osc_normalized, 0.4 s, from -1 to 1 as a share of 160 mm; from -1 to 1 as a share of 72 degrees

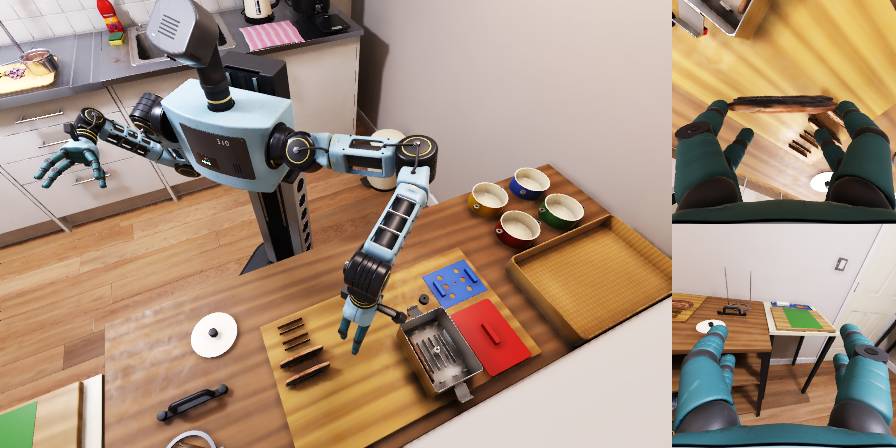R 306 -352 1091, 86 50 -14, 52 -83 19, 112, tips 19 -66 131, 19 66 131, -19 66 131, -19 -66 131. L 360 488 974, 0 -1 -100, 99 -12 0, 111, tips 19 63 131, 19 -65 131, -19 -44 134, -19 44 134. Base. Camera 646 543 1706, -57 -22 -79, -36 93 -1

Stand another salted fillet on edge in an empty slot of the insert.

[-0.002, 0.002, 0.001, 0.000, 0.000, 0.000, -1.00, 0.000, 0.000, 0.000, 0.000, 0.000, 0.000, 0.000, 0.000, 0.000, 0.000, 0.000, 0.000, -0.156, 0.588, -0.001, -0.001, 0.002, 0.307, -0.73, 0.000, 0.000, 0.000, 0.000, 0.000, 0.000, 0.000, 0.000, 0.000, 0.000, 0.000, 0.000, 0.000, 0.000, 0.000]
